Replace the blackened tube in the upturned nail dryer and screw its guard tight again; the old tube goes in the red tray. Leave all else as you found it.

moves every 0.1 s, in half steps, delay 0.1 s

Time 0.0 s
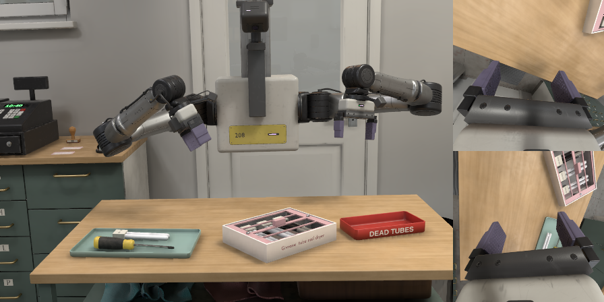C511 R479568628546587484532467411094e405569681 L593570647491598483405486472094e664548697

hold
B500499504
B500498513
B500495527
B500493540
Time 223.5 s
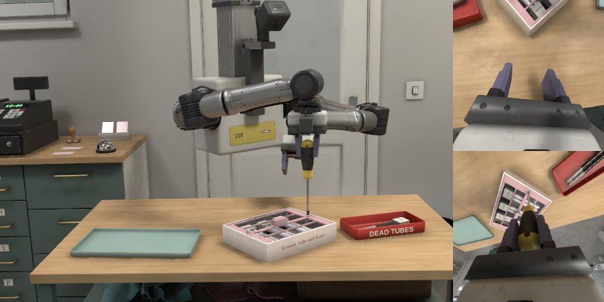C511 R550570590500600500591500458031e479541626 L548592638482577438404500527056e624565711

R501504502500604500500e498494501
R501504502500604500500
R501504502500604500500
R501504502500604500500
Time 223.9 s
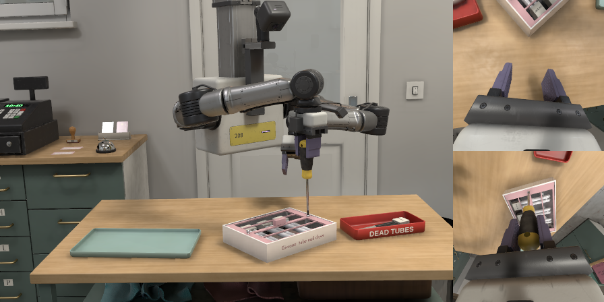C511 R550570590500600500527500404031e479540627 L548592638482577438404500527056e624565711

R501504502500604500500
R500504500500604500500
R500504500500602500500
R502504499500604500500
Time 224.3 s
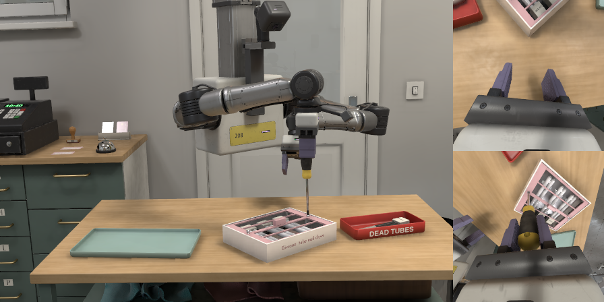C511 R550570590500600500460500408031e479540627 L548592638482577438404500527056e624565711

R502504501500604500500
R502504501498604501500
R500504500500604500500
R500504500500598500500e500494500
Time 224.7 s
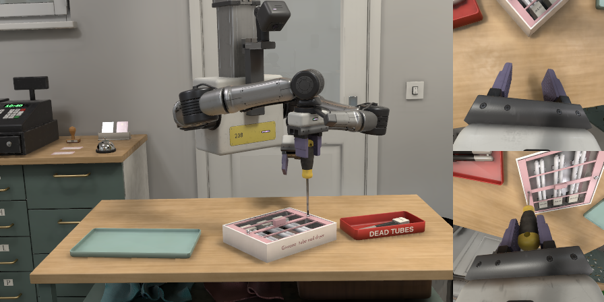C511 R550570590500600500405500469031e479540627 L548592638482577438404500527056e624565711

R500504500500562500500
R500504500500526500500
hold
hold
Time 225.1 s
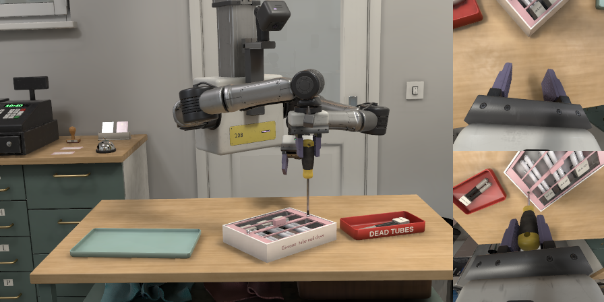C511 R550570590500600500400500495031e479539627 L548592638482577438404500527056e624565711

R500504500500496500500
R500500500500488500500
R500490500500488500500
R498478499
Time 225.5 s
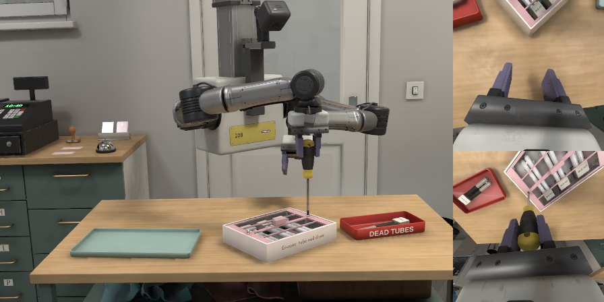C511 R550569590500600501401500489031e479538627 L548593638482577438404500527056e624565711

R489476491500494500500
R475484480500488500500
R452486466500478500500
R432482453500470500500
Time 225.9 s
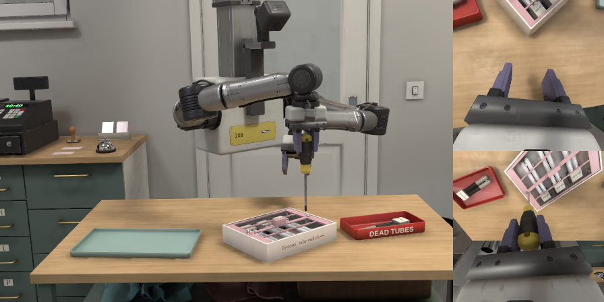C511 R546566587500600501402500482031e476537627 L548592638482577438404500527056e624565711

R421482444500466500500
R420486440500464500500
R420494440498462501500
R420500442498462501500
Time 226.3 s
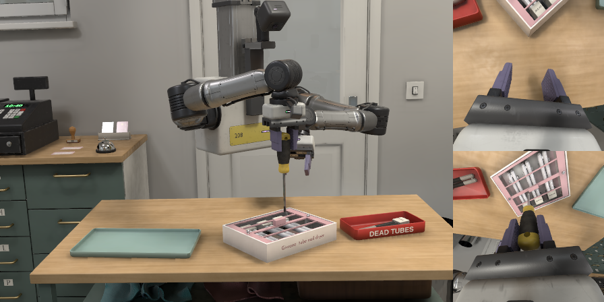C511 R527562574500600500411500454031e469536627 L548592638482577438404500527056e624565711

R421506444500464500500
R426508447500466500500
R442508459500474500500
R465506475500476500500
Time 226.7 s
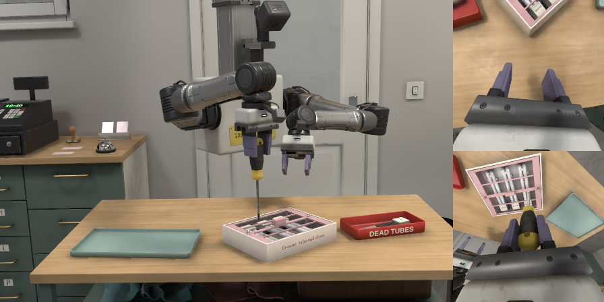C511 R513564563500600500424500436031e465537626 L548592638482577438404500527056e624565711

R484504488500448500500
R495502497500416500500
R500502500500400500500
R500502500500396500500
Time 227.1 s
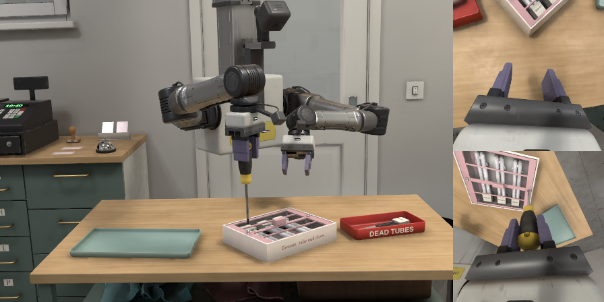C511 R509565561500600500470500405031e464538626 L548592638482577438404500527056e624565711

R500502500500396500500
R500502500500396500500
R499502498500396500500
R499502498500396500500
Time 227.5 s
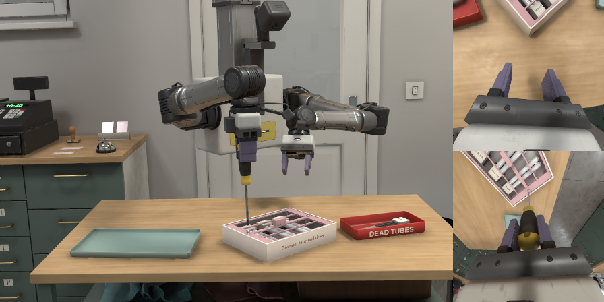C511 R509565561500600500546500411031e464538626 L548592638482577438404500527056e624565711

R500502500500396500500
R500502500502396499500
R500502500502396499500
R502502499500396500500
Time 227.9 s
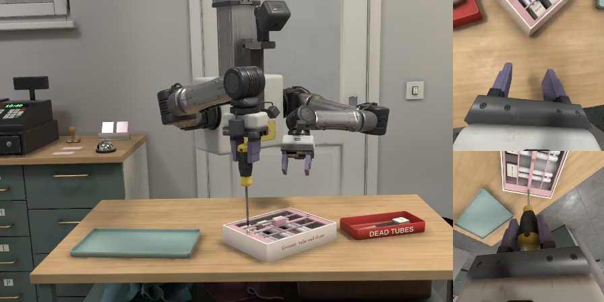C511 R509566561500600501595500470031e464539626 L548592638482577438404500527056e624565711

R502502499500396500500
R500502500500402500500
R500502500500438500500
hold
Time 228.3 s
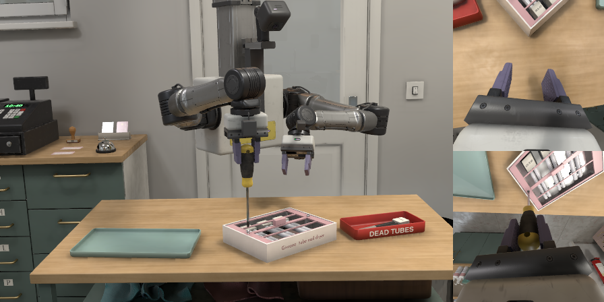C511 R509566561500600500595500531031e464539626 L548592638482577438404500527056e624565711

hold
R500498500500500500500
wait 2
R499502498
R501506498
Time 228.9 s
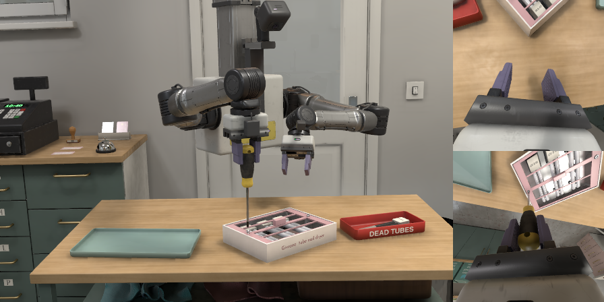C511 R509566561500600500594500535031e464539626 L548592638482577438404500527056e624565711

R501510498
R500508500
R500510500
R500512500500506500500
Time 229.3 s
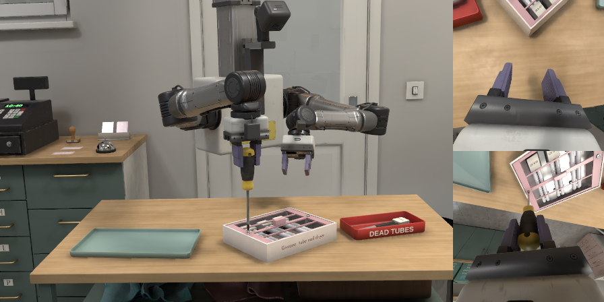C511 R510568561500600500594500535031e464540626 L548592638482577438404500527056e624565711

R500508500500544500500
R500506500498586501500
R498506501498606501500e494496502
R498506501498610499500
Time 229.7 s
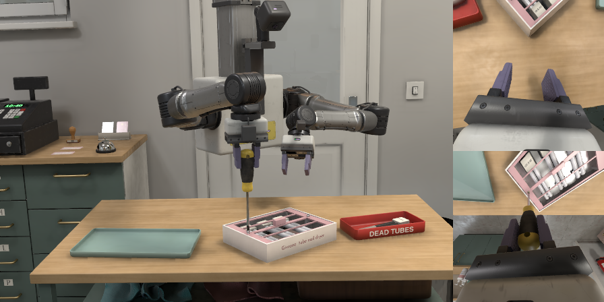C511 R509569561499600500599501483031e464540626 L548593638482577438404500527056e624565711

R500506500500610500500
R500506500498610501500
R500506500498608501500
R500506500498608501500
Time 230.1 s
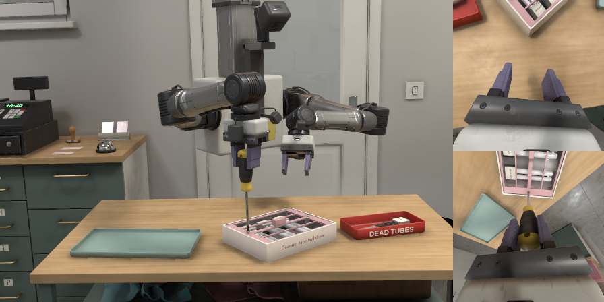C511 R509569561499600500563501423031e463540626 L548592638482577438404500527056e624566711

R500506500498610501500
R500506500498610501500
R500506500498610499500
R502506499498610501500
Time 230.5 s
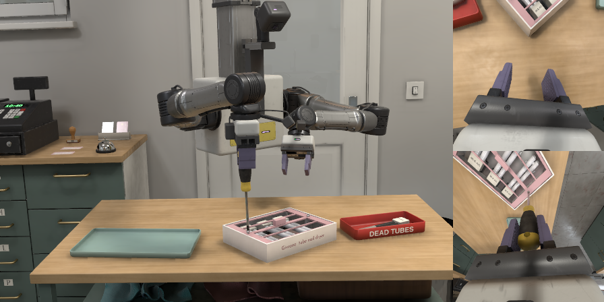C511 R509569561500600501477501403031e463540626 L548592638482577438404500527056e624566711

R502506499498610501500
R502506499498608501500
R499506498498610499500
R499506498498610499500
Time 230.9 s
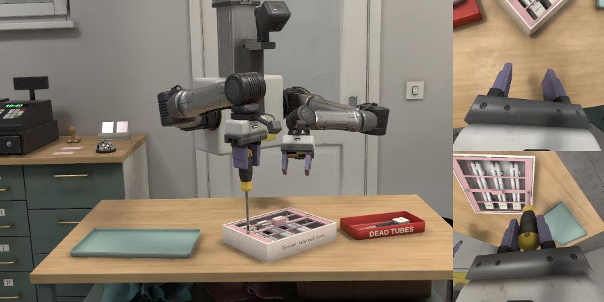C511 R510569561500600501419500441031e464540626 L548592638482577438404500527056e624566711

R502506499498608501500
R502506499498610501500
R501506498498610501500e498496501
R501506498498610501500
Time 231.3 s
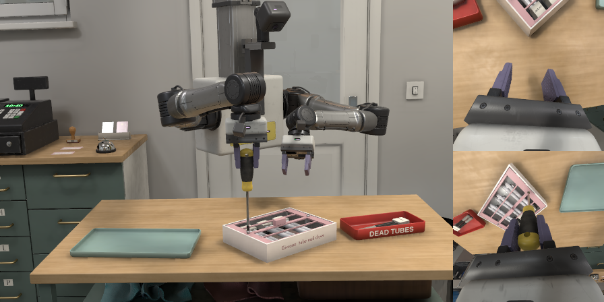C511 R510569561500600501402500519031e464540626 L548592638482577438404500527056e624565711

R501506498498610501500
R499506498498610501500
R499506498498610501500
R499506498498608501500
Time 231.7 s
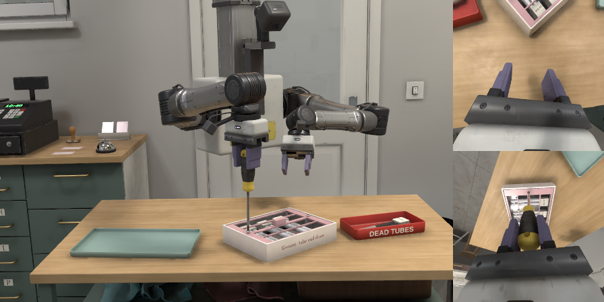C511 R510569561500600501447499585031e464539626 L548592638482577438404500527056e624565711

R500506500498610501500
R500506500498610501500
R499506498498610501500
R499506498498602501500
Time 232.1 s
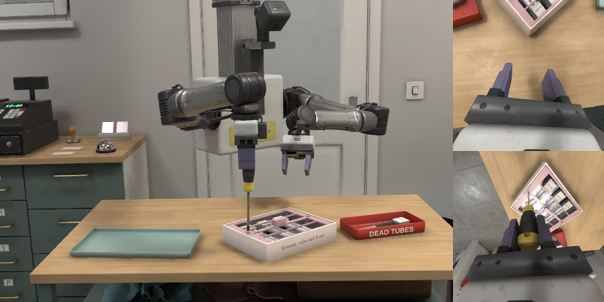C511 R510569561500600501525499597031e464539626 L548592638482577438404500527056e624565711

R500506500498564501500
hold
hold
hold
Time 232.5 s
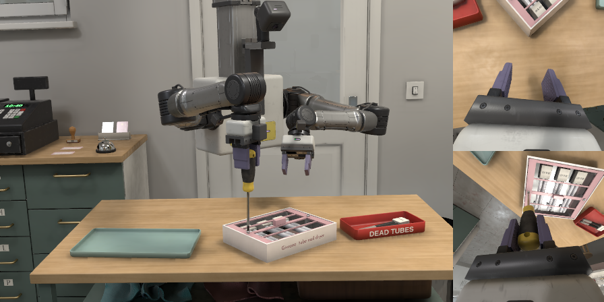C511 R510569561500600500559500581031e464539626 L548592638482577438404500527056e624565711

R499498498
R499490498500494500500
R500490500500456500500
R500494500500416500500
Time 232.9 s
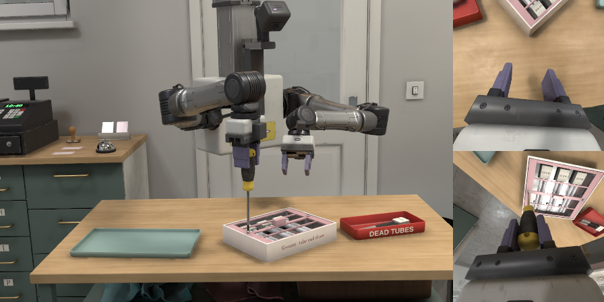C511 R510568561500600501539500592031e464539626 L548592638482577438404500527056e624565711

R500498500500398500500
R500500500500394500500
R502500501500394500500
R500500500500394500500
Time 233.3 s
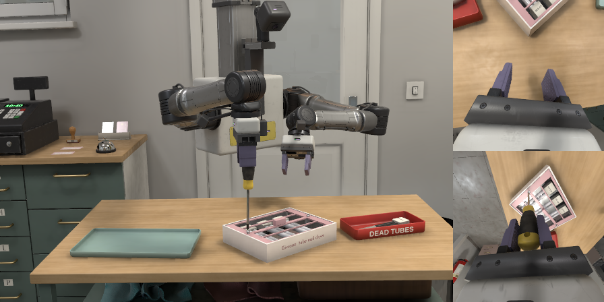C511 R510568561499600500462500593031e464539626 L548592638482577438404500527056e624565711

R500500500499394498500
R500500500499394498500
R500500500500394500500
R500500500500392500500
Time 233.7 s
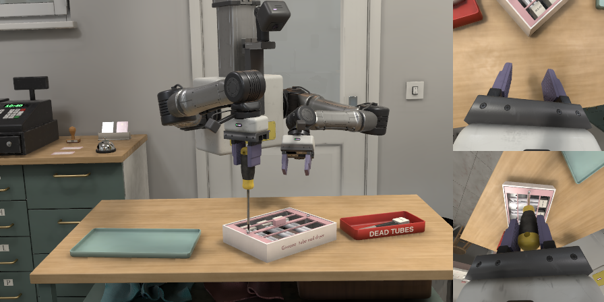C511 R510568561500600500411500546031e464539626 L548592638482577438404500527056e624565711

R500500500500392500500
R498498501500394500500
R498498501500394500500e498494501
R500500500500394500500
